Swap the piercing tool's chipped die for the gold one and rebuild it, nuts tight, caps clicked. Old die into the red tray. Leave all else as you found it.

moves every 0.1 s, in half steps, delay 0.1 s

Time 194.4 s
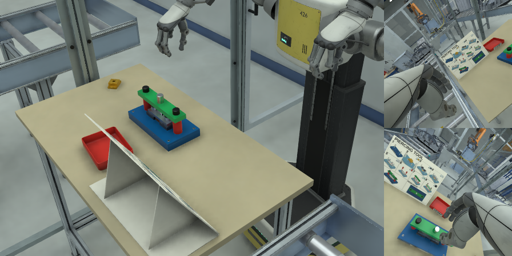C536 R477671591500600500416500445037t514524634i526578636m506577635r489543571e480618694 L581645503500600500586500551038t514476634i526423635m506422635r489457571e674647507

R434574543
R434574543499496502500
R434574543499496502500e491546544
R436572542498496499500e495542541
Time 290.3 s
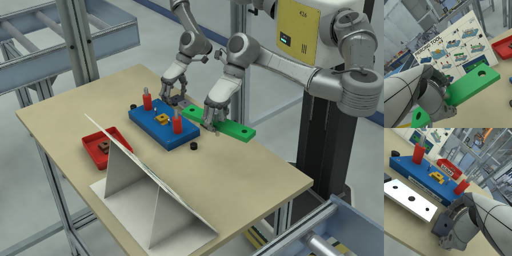C536 R473743630500600500420500440051t513516634i526583635m507583635r489544571e479665731 L511698524500600500563500578042t514479634i526422635m507421635r489453560e603659496

Rt501514499i499495500m500495499r500500498
Rt502524496i499491499m499491498r500500497
R501496503t502527494i499488498m499489497r500500497
R502490501t502528494i499486498m499487497r500500497
R500474494t502527494i499486497r500500497
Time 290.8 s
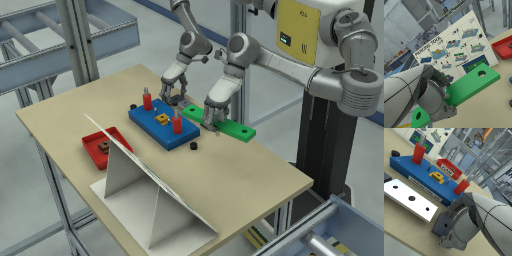C536 R473743631500600500420500440048t513518634i526582635m507582635r489544568e479665731 L511698524500600500563500578042t514479634i526422635m507421635r489453560e603659496

R501446481t502527494m500486496r500500497
R499428463t502527494r500501497e487452463
R497426441t502527494r500501497
R492434426t502527494r500501497
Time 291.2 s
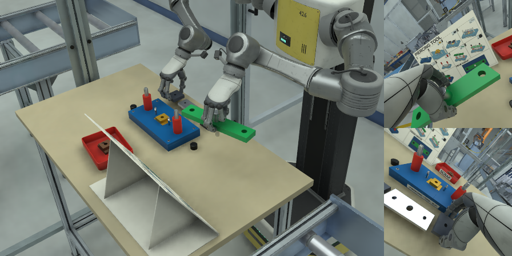C536 R472734627500600499420500440048t513517634i526582635m507582635r489544564e478660728 L511698524500600499563500578042t514479634i526422635m507421635r489453560e603659496

R485442419t502527494
R472452418t502527494r500501498
R455466424t502527494
R444484435t502527494r500501499e490494434
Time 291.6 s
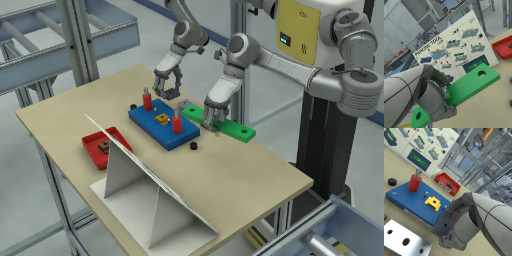C536 R468723610500600500420500440048t513517634i526581635m507582635r489545561e473654713 L511698524500600499563500578042t514479634i526422635m507421635r489453560e603659496

R441504447t502527494
R451516461t502527494
R472520483t502527494
R493514497499502502500t502527494
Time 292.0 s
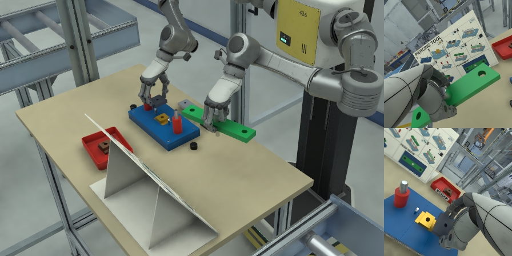C536 R457723598501600500420501440048t513517634i526581635m507582635r489546560e471654702 L511698524500600500563500578042t514479634i526422635m507421635r489453560e603659496

R502506505t502527494
Rt502527494
Rt502527494
Rt502527494
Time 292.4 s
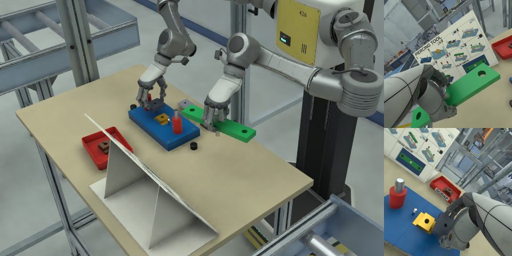C536 R456726598500600500420500440048t513517634i526581635m507582635r489546560e471656701 L511698524500600500563500578042t514479634i526422635m507421635r489453560e603659496

R501498503t502527494
R499498502t502527494
R499502502498502499500t502527494
R501508503t502527494
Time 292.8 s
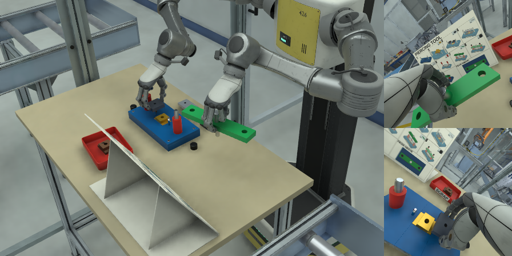C536 R455726598500600500420500440048t513517634i526581635m507582635r489546560e471656701 L511698524500600500563500578042t514479634i526422635m507421635r489453560e603659496

R503512503t502527494
R502514501t502527494
R503512499t502527494
R503506503t502528494
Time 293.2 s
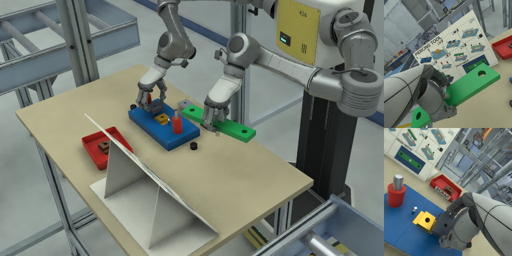C536 R455729598500600500419500441048t513517634i526581635m507582635r489546560e471659701 L511698524500600500563500578042t514479634i526422635m507421635r489453560e603659496

R502500505t502528494i498487498
R500500504t502528494
Rt502528494m499488497
R504498501t502528494
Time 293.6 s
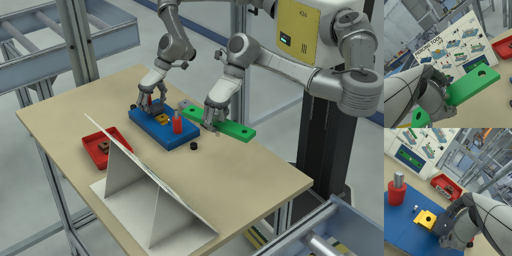C536 R455730598500600500419500441048t513517634i526581635m507582635r489546560e471660701 L511698524500600500563500578042t514479634i526422635m507421635r489453560e603659496

R506498502t502528494
R504500501t502528494
Rt502528494
R501498503t501528494
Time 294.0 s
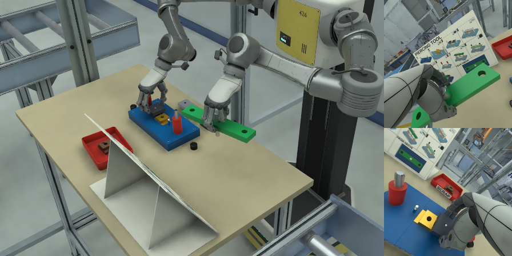C536 R455731598500600500419500441048t513517634i526582636m507582635r489546560e471660701 L511698524500600500563500578042t514479634i526422635m507421635r489453560e603659496

Rt501528494
Rt501528494
Rt501528494
Rt501528494
R501500503499498502500t501528494
R501502503t501528494
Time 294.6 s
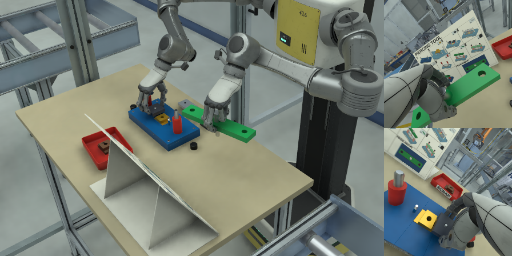C536 R455731598500600500419500441048t513517634i526582636m507582635r489546560e471660701 L511698524500600500563500578042t514479634i526422635m507421635r489453560e603659496

R501504503t501528494
R501504503t501528494
R501506503t501528494
R501506503t501528494
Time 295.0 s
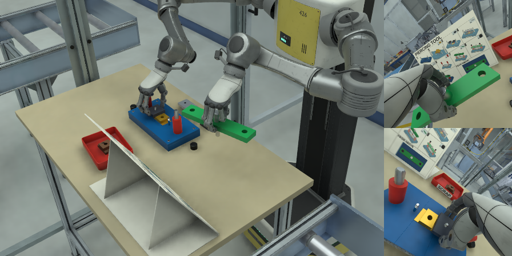C536 R455733598500600499420500440048t513517634i526582636m507582635r489546560e471661701 L511698524500600500563500578042t514479634i526422635m507421635r489453560e603659496

R501508503t501528494e497504490
R501508503t501528494e497500490
Rt501528494e498502493
Rt501528494
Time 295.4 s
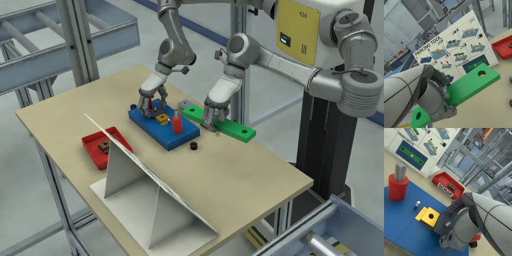C536 R455735598500600499420499440048t513517634i526581636m507582635r489546560e471662701 L511698524500600500563500578042t514479634i526422635m507421635r489453560e603659496

Rt501528494
Rt500528494
R501500503t500517497i499492498m500492498
R501498503t500503500i500499500m500499500
Rt500499500i500501500m500501500
hold
Ri500501500m500501500
Rt500499500i500501500m500501500
Rt499497500i500504500m500504500
Rt499494500i500507500m500507500r500498504
